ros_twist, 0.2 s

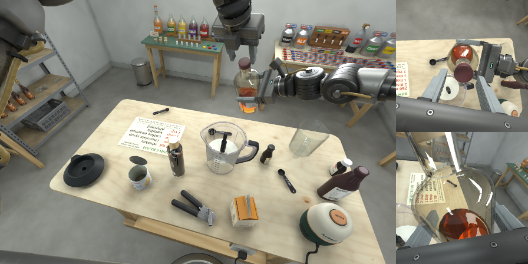R 686 -119 321, 48 76 -44, 86 -29 42, 87. L 627 -80 464, 38 -31 -87, -46 -88 12, 52. Base. Head 5 49. Camera 131 6 693, 66 6 -75, 9 -100 0

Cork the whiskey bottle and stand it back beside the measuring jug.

right_twist: {linear: {x: 0.042, y: -0.061, z: -0.047}, angular: {x: 0.17, y: 0.03, z: -0.39}}
right_gripper: {position: 0.079}
left_twist: {linear: {x: -0.042, y: 0.038, z: 0.093}, angular: {x: 0.00, y: 0.00, z: 0.00}}
left_gripper: {position: 0.052}
cmd_vel: {linear: {x: 0.000, y: 0.000}, angular: {z: 0.00}}
head: {pan: 0.00, tilt: 0.00}
